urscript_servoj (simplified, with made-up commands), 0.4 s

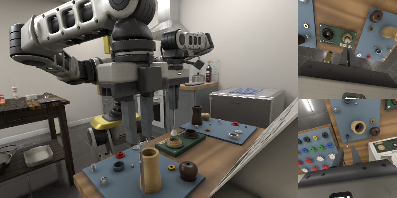R joints 105 30 -99 61 -78 95 -156, 566 -223 174, 0 0 -100, -12 99 0, 24. L joints 110 15 -99 92 -71 85 82, 418 5 159, 0 -1 -100, 12 -99 1, 4. Torso joints 382. Base. Camera 792 -356 284, -81 56 -19, 58 81 -5
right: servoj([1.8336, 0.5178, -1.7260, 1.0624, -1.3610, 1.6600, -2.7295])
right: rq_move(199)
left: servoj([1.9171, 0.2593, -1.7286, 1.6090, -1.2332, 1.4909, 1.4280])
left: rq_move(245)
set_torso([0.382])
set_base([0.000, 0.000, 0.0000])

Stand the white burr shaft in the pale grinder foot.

right: servoj([1.7809, 0.5381, -1.7353, 1.1076, -1.3852, 1.6006, -2.7080])
left: servoj([1.8858, 0.2668, -1.7527, 1.6286, -1.2669, 1.4569, 1.4343])
left: rq_move(255)
set_base([0.000, 0.000, 0.0003])
